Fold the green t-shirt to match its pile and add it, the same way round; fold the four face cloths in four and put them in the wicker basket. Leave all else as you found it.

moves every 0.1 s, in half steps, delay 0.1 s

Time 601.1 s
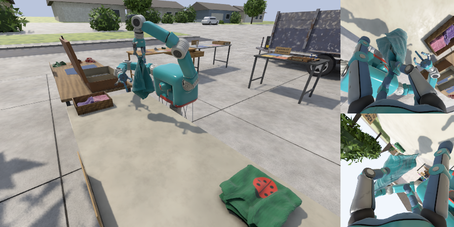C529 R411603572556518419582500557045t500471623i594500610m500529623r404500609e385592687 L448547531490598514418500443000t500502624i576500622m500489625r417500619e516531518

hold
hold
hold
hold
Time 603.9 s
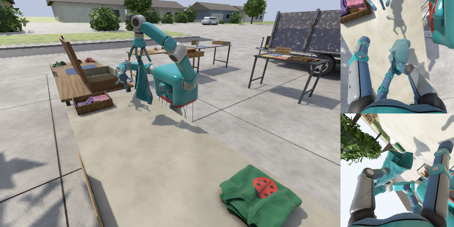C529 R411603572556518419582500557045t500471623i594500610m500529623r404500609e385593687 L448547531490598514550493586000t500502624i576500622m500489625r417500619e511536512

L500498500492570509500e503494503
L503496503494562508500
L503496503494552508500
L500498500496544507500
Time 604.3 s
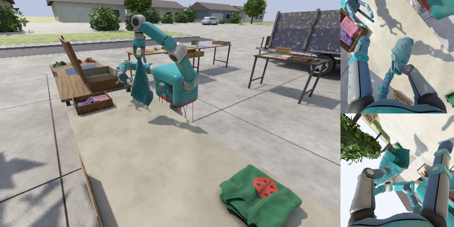C529 R411602572556518419582500557045t500471623i594500610m500529623r404500609e385592687 L449546531490599514586501552000t500502624i576500622m500489625r417500619e511536512

L502498501498536506500
L503496503497528503500
L502496501497518503500
L502498501499510502500
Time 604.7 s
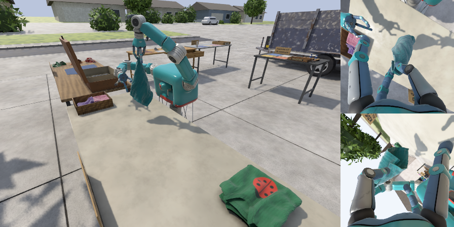C529 R411603572556518419582500557045t500471623i594500610m500529623r404500609e385592687 L448546531490598514596505529000t500502624i576500622m500489625r417500619e510537511

hold
hold
L502496501
hold
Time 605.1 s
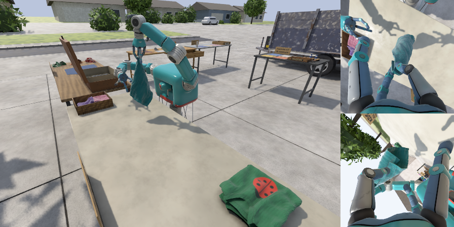C529 R411603572556518419582500557045t500471623i594500610m500529623r404500609e385592687 L448547531490598514596506526000t500502624i576500622m500489625r417500619e510538511

hold
hold
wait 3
R501496498498498499500
R499494492498494499500
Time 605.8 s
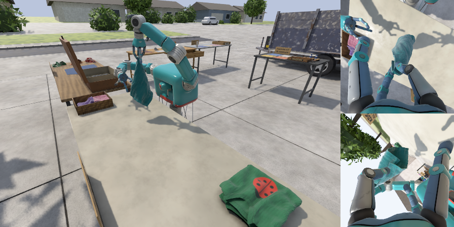C529 R411602572556517419582500557045t500471623i594500610m500529623r404500609e385592687 L448547531490598514596506526000t500502624i576500622m500489625r417500619e510538511

R500494482500488497500
R500492472498482496500
R502490463497478495500
R505488457495474496500
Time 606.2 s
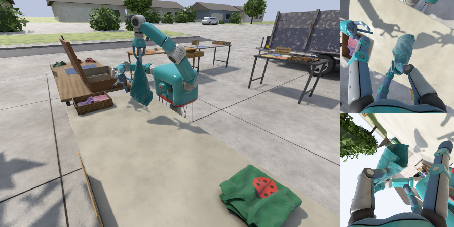C529 R410602567565515425576499565045t500471623i594500610m500529623r404500609e384595681 L448547531490598514596506526000t500502624i576500622m500489625r417500619e510538511

R507488454495472496500
R512488455495472493500
R516490456495472493500
R522490456497472495500
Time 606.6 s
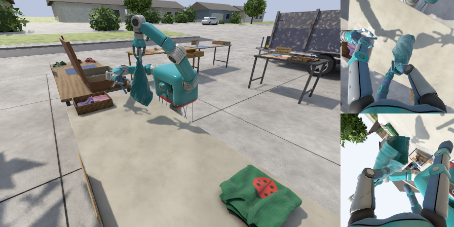C529 R412600557580509440560498580045t500471623i594500610m500529623r404500609e382599663 L448547531490598514596506526000t500502624i576500622m500489625r417500619e510538511

R526490457497472495500
R529492459497472495500
R533492457497472495500
R536492457495474496500
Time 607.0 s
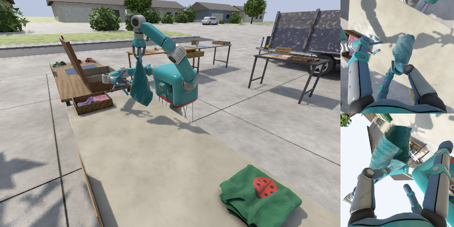C529 R418598548591505459541498591045t500471623i594500610m500529623r404500609e386601643 L448547531490599514596506526000t500502624i576500622m500489625r417500619e510538511

R535492461495478496500
R530492470497482495500
R522494480498486496500
R515498489498492499500
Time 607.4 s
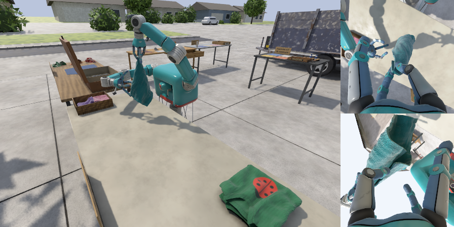C529 R425597541597500474526500597045t500471623i594500610m500529623r404500609e394602625 L448547531490598514596506526000t500502624i576500622m500489625r417500619e510538511

R507498495
hold
hold
hold
hold
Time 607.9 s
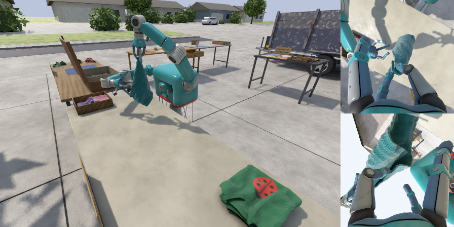C529 R426597540597500476524500597045t500471623i594500610m500529623r404500609e396601621 L448547531490598514596506526000t500502624i576500622m500489625r417500619e510538511

hold
Ri502500498m500499500
R506496500500498500500t500502499m500496499
R509496495t500508497i500500499m500488496r502500502
R516496490t500502500i502500498m500496499r499500500
R520498488t500508498i501500499m500489496r503500502
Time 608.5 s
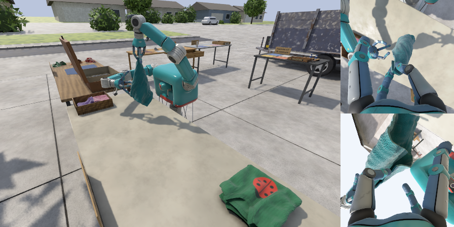C529 R427597539597500477523500597034t500475621i593500611m500523621r405500609e397601620 L448547531490598514596506526000t500502624i576500622m500489625r417500619e510538511

R523498491t500499501i504500497m500500501r500500499
R526496491t500497501m500505502r499500499
R528496495
R527496496
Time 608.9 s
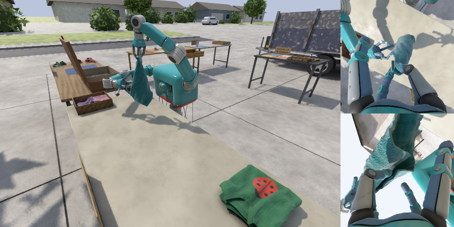C529 R432597536597500477523500597035t500475622i595500610m500523622r407500611e398601619 L448547531490598514596506526000t500502624i576500622m500489625r417500619e510538511

R520496498
R514496499
R507498501
R504498501r498500498
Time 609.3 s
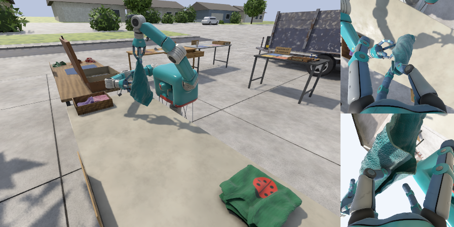C529 R436597536597500477523500597040t500473623i596500609m500526623r405500610e398602619 L448547531490598514596506526000t500502624i576500622m500489625r417500619e510538511

hold
hold
R504496501t500503500m500497500
R507496501t500504500m500496500
R507498501m500496500r498500498
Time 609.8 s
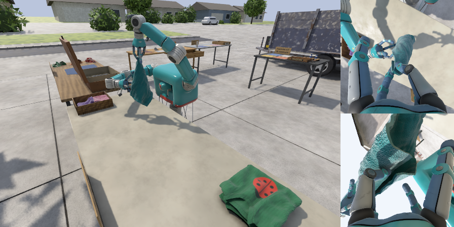C529 R436597536597500477523500597037t500475623i596500609m500525623r406500610e398602619 L448547531490598514596506526000t500502624i576500622m500489625r417500619e510538511

R510498501t500504500m500496500
R510498501t500504500m500496500
R507496501t500504500m500496500
Rt500504500m500496500
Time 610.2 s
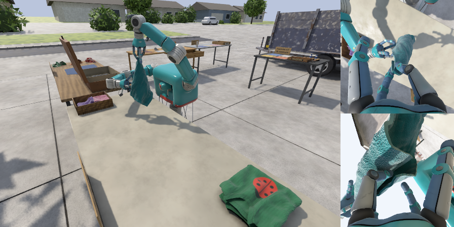C529 R438597535597500477523500597028t500480623i596500609m500521623r406500610e398602619 L448547531490598514596506526000t500502624i576500622m500489625r417500619e510538511

Rt500504500m500496500
Rt500504500m500496500
Rt500504500m500495500
Rt500504500m500495500
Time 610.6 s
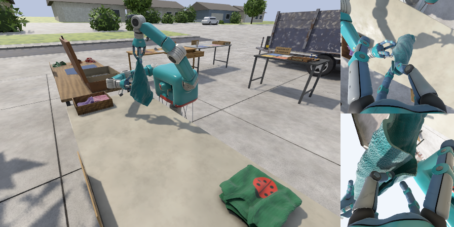C529 R438597535597500477523500597019t500484623i596500609m500516623r406500610e398602619 L448547531490598514596506526000t500502624i576500622m500489625r417500619e510538511

Rt500504500m500495500
Rt500504500m500495500
Rt500504500m500495500
Rt500504500m500495500
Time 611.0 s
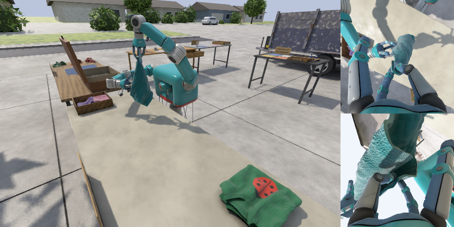C529 R438597535597500477523500597008t500489623i596500609m500511623r406500610e398602619 L448547531490598514596506526000t500502624i576500622m500489625r417500619e510538511

Rt500504501m500495500
Rt500504501m500494500
Rt500505500m500493501
Rt500507499m500491500
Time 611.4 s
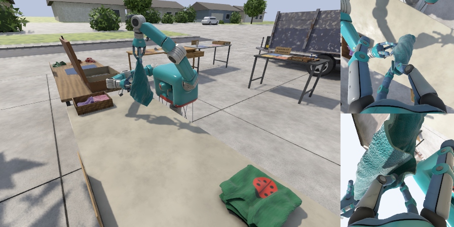C529 R438597535597500477523500597002t500492624i596500609m500508625r406500610e398602619 L448547531490598514596506526000t500502624i576500622m500489625r417500619e510538511

Rt500508498m500490499
Rt500507496m500489495
Rt500514492i497500502m500478489r500500499
Rt500520487i495500504m500469481r503500502
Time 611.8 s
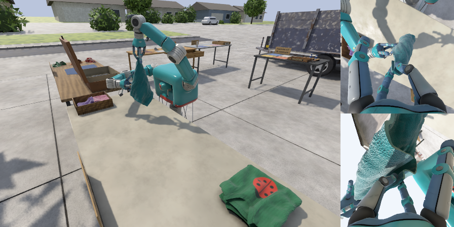C529 R438597535597500477523500597000t500493626i596500609m500506628r406500610e398602619 L448547531490598514596506526000t500502624i576500622m500489625r417500619e510538511

Rt500522486i495500504m500467479r505500504
Ri495500504r505500504
Ri495500504r503500502
Ri494500504r502500501
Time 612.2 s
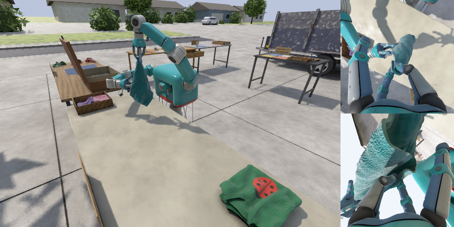C529 R438597535597500477523500597000t500493625i590500613m500505627r413500616e398602619 L448547531490598514596506526000t500502624i576500622m500489625r417500619e510538511

Ri494500504r502500501
Ri494500504r503500502
Ri494500503r505500503
Ri494500503
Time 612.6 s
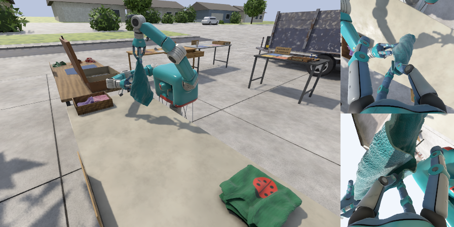C529 R438597535597500477523500597000t500493625i584500618m500505627r416500618e398602619 L448547531490598514596506526000t500502624i576500622m500489625r417500619e510538511

Ri495500503r503500501
R500498503502502501500i495500503r502500501
R499498504502502504500i496500502r502500501 L502498501
R496496507503502505500i498500501r503500502 L502498501499500502500
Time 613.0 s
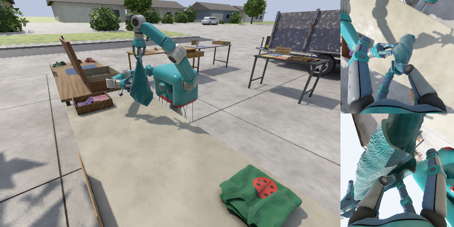C529 R438597536597501476524499597000t500493625i577500621m500505627r420500620e397602619 L448547531490598514596506526000t500502624i576500622m500489625r417500619e510538511

R493496512504504508500i499500500r503500501 L501500498499498502500e506496502
R489496517508506512500e481474529 L500502497497496500500
R486494520510508516500 L500504497
R481492523510508519500r502500501 L498506496498496499500
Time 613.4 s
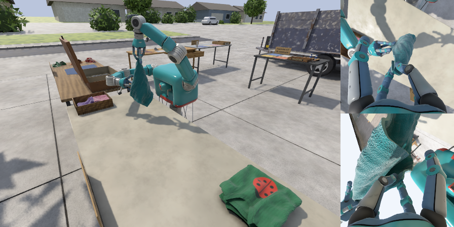C529 R436597538596509473527497596000t500493625i576500622m500504627r423500621e395599623 L448548531490599513596506528000t500502624i576500622m500489625r417500619e511537511

R478494526513510522500 L500508494497494500500
R477492530515512526500 L497512495497494500500
R475490533517512527500 L497512495496492499500
R473488532517512527500 L497514495496492499500
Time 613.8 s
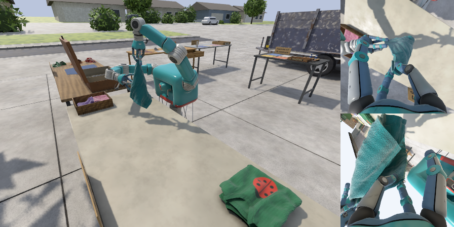C529 R430596544590528467536493593000t500493625i576500622m500504627r425500622e390590632 L447550529490599511595507532000t500502624i576500622m500489625r417500619e511538510

R474488531517514530500 L497516495497494500500
R476486532517514530500 L497518495497494500500
R477486530518512528500 L497516495496492499500
R476486532518512528500 L494518495496492499500
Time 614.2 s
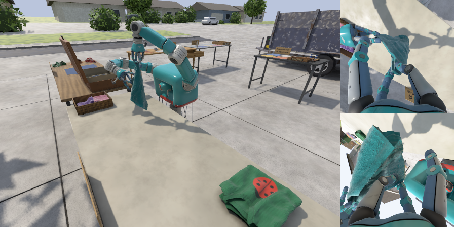C529 R424595550578551464547490588000t500493625i576500622m500504627r425500622e389578640 L446555528490599507593507536000t500502624i576500622m500489625r417500619e511539509

R477486530518514528500 L493520496497492500500
R477484528517514530500 L495520496497492500500
R478482529517512530500 L494518498496494499500
R478482529518514528500 L493520496496494499500
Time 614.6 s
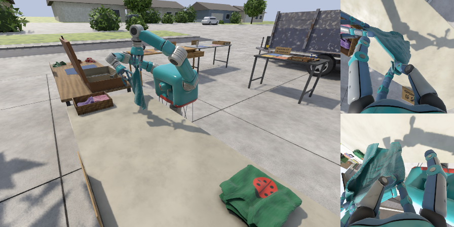C529 R418592557561571465558490581000t500493625i576500622m500504627r425500622e392566646 L444560526490599504591508542000t500502624i576500622m500489625r417500619e511540507

R478484529518514528500 L493522496496492499500
R478484529518512528500 L493522496497492500500
R480482527518512528500 L491522498496492499500e501500498
R478482526517514530500 L491524498494492500500
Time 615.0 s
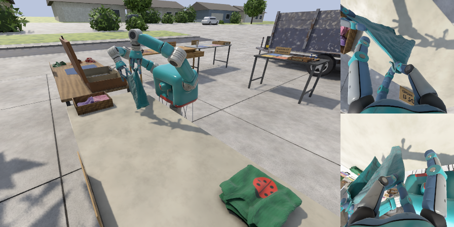C529 R413589562541586470568493573000t500493625i576500622m500504627r425500622e396557650 L441566526490599502588508546000t500502624i576500622m500489625r417500619e510542506

R478480526517514530500 L493524499494492500500
R481480526518514528500 L491526498496492499500
R481480523520514530500 L490526499496492499500
R481482523518512528500 L490524499496492499500
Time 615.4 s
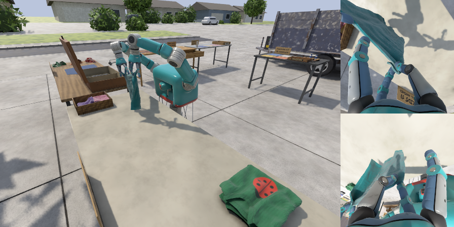C529 R408585567519596478576500565000t500493625i576500622m500504627r424500622e401548650 L438572526490599498586510551000t500502624i576500622m500489625r417500619e509542506

R485482521516512524500e531470494 L491524498496494499500
R486484520516510521500r501500500 L493522496496494499500
R486486517513508519500 L494518498497494497500
R488488514510508516500 L497514497497494497500
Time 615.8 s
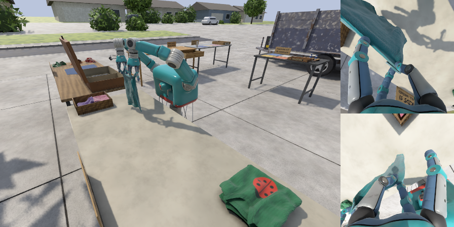C529 R405582571501599488580507559000t500494625i576500622m500504627r423500621e408542649 L436577527490599496583511554000t500502624i576500622m500489625r417500619e507544506

R491490514510506513500 L498510496
R493492512508504509500 L502506494496496499500
L504504493
R495496509503502503500 L504502493
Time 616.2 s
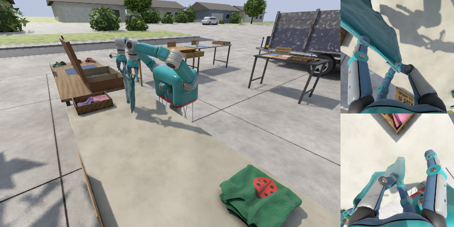C529 R403580572492599493582510557000t500494625i576500622m500504627r423500621e411539647 L434580528490599495582511556000t500502624i576500622m500489625r417500619e505544506

hold
hold
hold
hold
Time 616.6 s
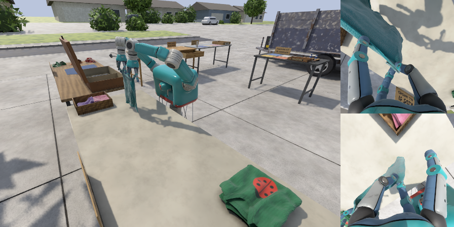C529 R403580572492599493582511557000t500494625i576500622m500504627r424500621e411539647 L434580528490599495582511556000t500502624i576500622m500489625r417500619e505545506

hold
hold
hold
hold
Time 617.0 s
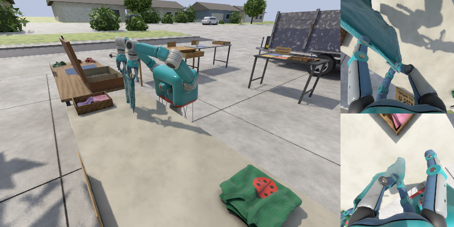C529 R403580572492599493582511557000t500494625i576500622m500504627r424500621e411539647 L434580528490599495582511556000t500502624i576500622m500489625r417500619e505545506

hold
hold
hold
hold
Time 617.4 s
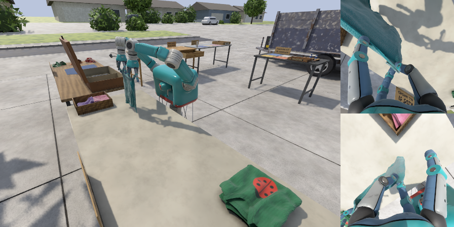C529 R403580572492599493582511557000t500494625i576500622m500504627r424500621e411539647 L434580528490599495582511556000t500502624i576500622m500489625r417500619e505545506

hold
hold
hold
hold
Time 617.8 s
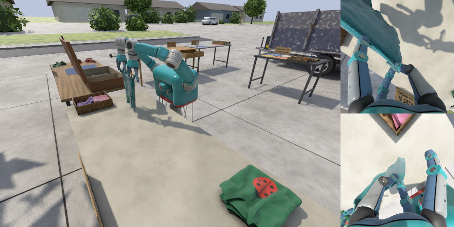C529 R403580572492599493582511557000t500494625i576500622m500504627r424500621e411539647 L434580528490599495582511556000t500502624i576500622m500489625r417500619e505545506

hold
hold
hold
hold
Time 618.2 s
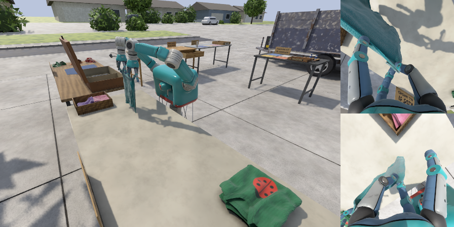C529 R403580572492599493582511557000t500494625i576500622m500504627r424500621e411539647 L434580528490599495582511556000t500502624i576500622m500489625r417500619e505545506

hold
hold
hold
hold
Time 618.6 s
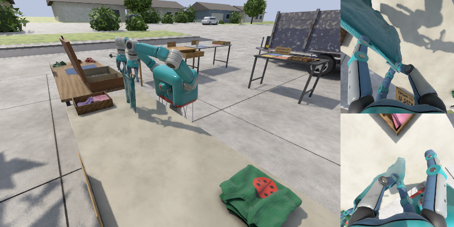C529 R403580572492599493582511557000t500494625i576500622m500504627r424500621e411539647 L434580528490599495582511556000t500502624i576500622m500489625r417500619e505545506

hold
hold
hold
hold
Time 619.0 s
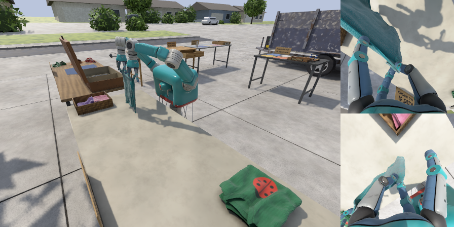C529 R403580572492599493582511557000t500494625i576500622m500504627r424500621e411539647 L434580528490599495582511556000t500502624i576500622m500489625r417500619e505545506

hold
hold
hold
hold
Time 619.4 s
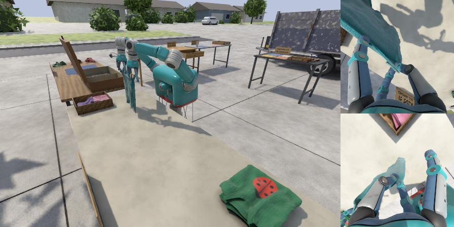C529 R403580572492599493582511557000t500494625i576500622m500504627r424500621e411539647 L434580528490599495582511556000t500502624i576500622m500489625r417500619e505545506

hold
hold
hold
hold
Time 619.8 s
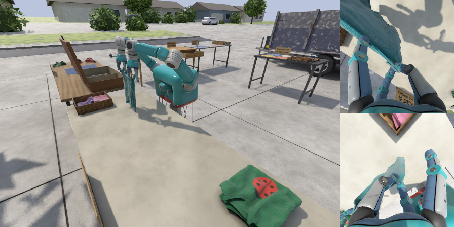C529 R403580572492599493582511557000t500494625i576500622m500504627r424500621e411539647 L434580528490599495582511556000t500502624i576500622m500489625r417500619e505545506

hold
hold
hold
hold
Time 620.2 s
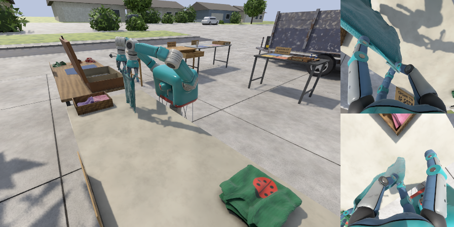C529 R403580572492599493582511557000t500494625i576500622m500504627r424500621e411539647 L434580528490599495582511556000t500502624i576500622m500489625r417500619e505545506

hold
hold
hold
hold
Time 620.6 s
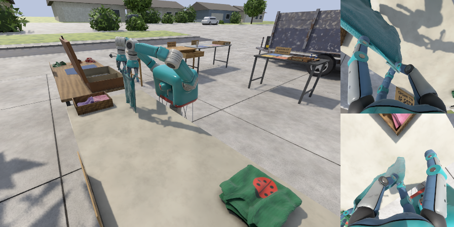C529 R403580572492599493582511557000t500494625i576500622m500504627r424500621e411539647 L434580528490599495582511556000t500502624i576500622m500489625r417500619e505545506

hold
R499502504503500500500 L509500489498498496500
R503504500504500498500 L512502486500498494500
R509506492507500495500 L518506481501498493500
R516510487506500492500 L521510478502498491500
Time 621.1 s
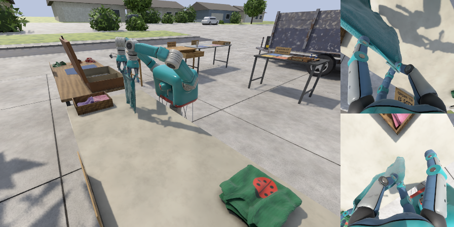C529 R404581571493600494582509557000t500494625i576500622m500504627r424500621e411539646 L435581527492600496583509556000t500502624i576500622m500489625r417500619e505545506

R521516481509500489500 L523512475505498488500
R524518478510500488500 L525514474507498485500e509508486
R521518476510500488500 L521516476509498484500
R517518480509500486500 L517516480507498485500
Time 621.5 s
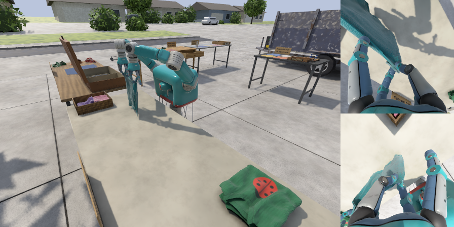C529 R409584566500600500582499557000t500494625i576500622m500504627r425500622e412542639 L439584523500600501583499556000t500502624i576500622m500489625r417500619e507547503

R507520488507500488500 L509518486507500488500
R499520492506500490500 L500516487505500491500
R485518487 L486516483
R470518480 L472516477500500497500
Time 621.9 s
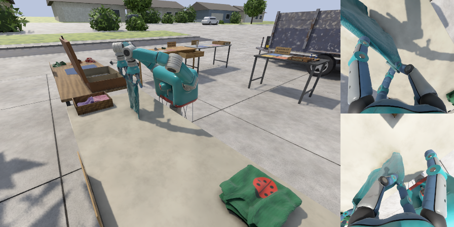C529 R410588563508600505582490556000t500493625i576500622m500504627r425500622e412545633 L440588520507600506582491556000t500502624i576500622m500489625r417500619e505550501

R464518475 L465518473
R464520475 L465518470
R467520477499498502500 L468520473496500502500
R468522479498498506500 L472520477495500506500
